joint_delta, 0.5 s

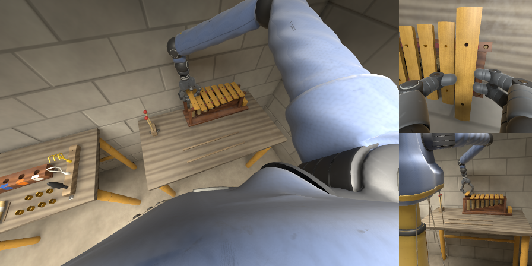R joints 97 22 -121 87 -71 3 60, 837 -167 236, 1 -17 -99, -7 98 -17, 32, tips 0 -29 159, 15 26 159, -15 26 159. Torso joints 910. Base. Head -16 58. Camera 125 -24 930, 50 -14 -85, -28 -96 0

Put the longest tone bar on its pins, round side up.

R499498492493509501499485t500511494i500492497m500493497 T494 B500500500
